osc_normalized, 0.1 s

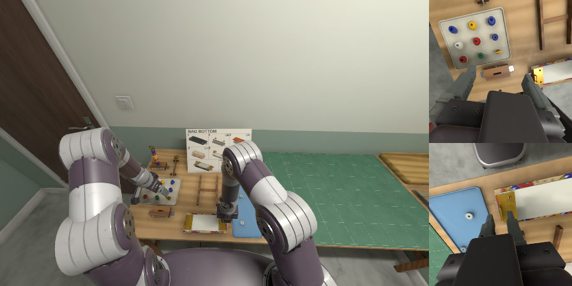R 330 -45 72, 0 0 -100, 2 100 0, 27. L 416 296 189, 23 -10 -97, -38 -92 1, 94. Base. Camera 25 4 887, 72 2 -69, 3 -100 0

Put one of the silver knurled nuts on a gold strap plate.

[0.040, -0.027, 0.022, -0.017, -0.009, -0.094, 0.43, 0.000, 0.000, 0.000, 0.000, 0.000, 0.000, -1.00, 0.000, 0.000, 0.000]
